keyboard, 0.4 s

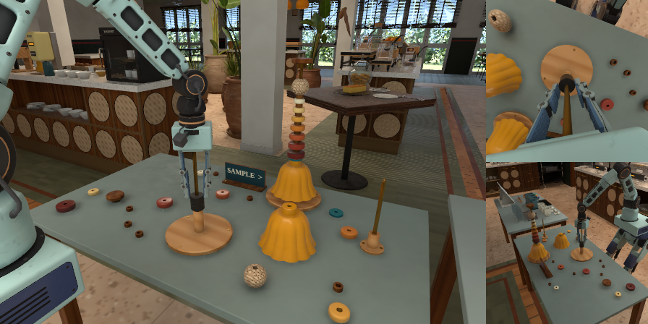R -126 379 738, 0 100 1, -100 0 -6, 36. Base. Camera 524, 0 38 93, 100 0 0

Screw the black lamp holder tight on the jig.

> e32 x9
